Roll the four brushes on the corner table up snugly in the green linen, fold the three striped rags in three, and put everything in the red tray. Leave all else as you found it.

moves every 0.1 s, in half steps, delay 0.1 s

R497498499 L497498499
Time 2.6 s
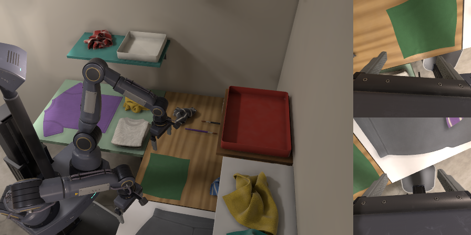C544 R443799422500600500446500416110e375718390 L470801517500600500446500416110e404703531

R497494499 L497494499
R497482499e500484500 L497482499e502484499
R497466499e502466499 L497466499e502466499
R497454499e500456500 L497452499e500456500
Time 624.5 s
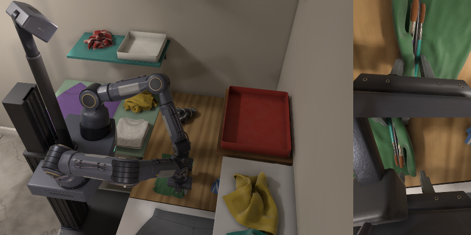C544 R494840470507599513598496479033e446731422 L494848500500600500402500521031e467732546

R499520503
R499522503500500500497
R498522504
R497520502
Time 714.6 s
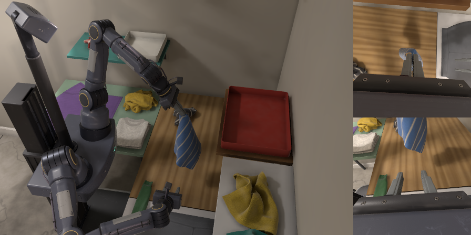C544 R485802451518550585598500479039e401770375 L497746510555583489479500402002e409677568

hold
hold
hold
hold
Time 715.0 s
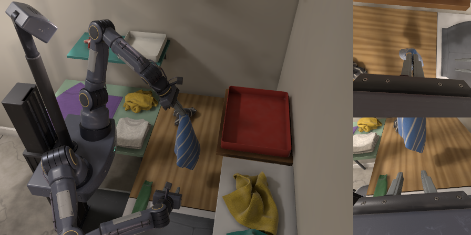C544 R485802451518550585598500479039e401770375 L497746510555583489479500402002e409677568

hold
hold
hold
hold
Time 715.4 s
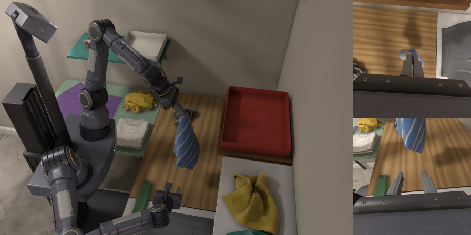C544 R485802451518550585598500479039e401770375 L497746510555583489479500402002e409677568

hold
hold
hold
hold
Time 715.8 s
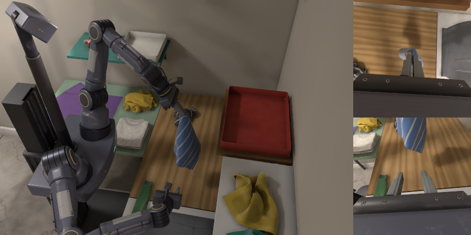C544 R485802451518550585598500479039e401770375 L497746510555583489479500402002e409677568

hold
L486500504497492502500
L474502504494486506500
L467502504495482508500
L465504505496482509500
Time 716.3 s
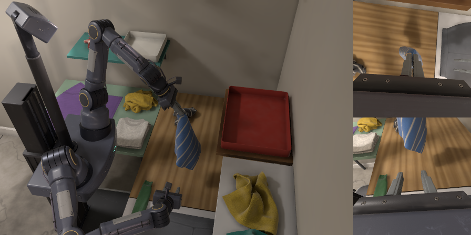C544 R485802451518550585598500479039e401770375 L495747510554584490484498401002e408677568

L463504504495482510500
L458506504495482510500
L456506505495482508500
L459504506495482508500
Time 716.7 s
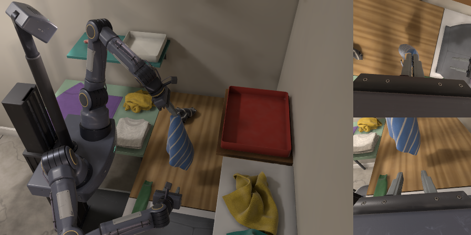C544 R485802451518550585598500479039e401770375 L487748510549587494498494400002e405677569

L459504506496482509500
L461506505496482509500
L462506507495482508500
L466506509495482508500
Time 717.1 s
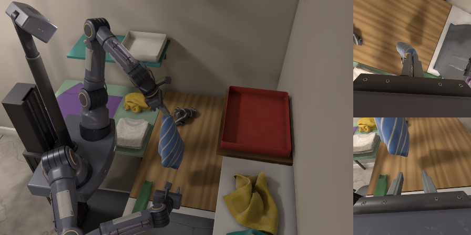C544 R485802451518550585598500479039e401770375 L479749511544590497512491401002e403676570

L469508507495484508500
L469508507496486505500
L472508508498490504500
L472508508498490504500
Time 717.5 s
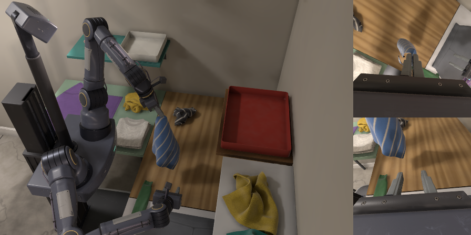C544 R485802451518550585598500479039e401770375 L472751512540592499524489404002e401676572

L472510508497488502500
L472510508497488502500
L475510508498488504500
L475510508496490505500
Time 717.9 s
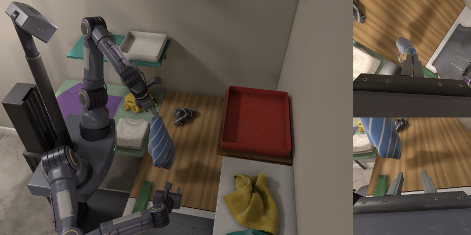C544 R485802451518550585598500479039e401770375 L466753514538592501532487406002e399676573

L476510507495490503500
L478508506497488502500
L480508505498488504500
L483506503498490504500
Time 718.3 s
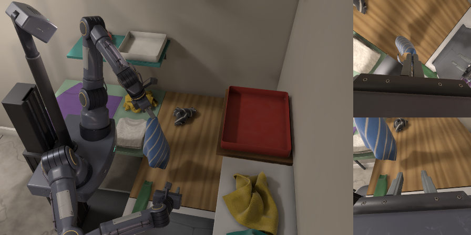C544 R485802451518550585598500479039e401770375 L462755515536593501540486409002e397677575

L488504503
hold
hold
hold
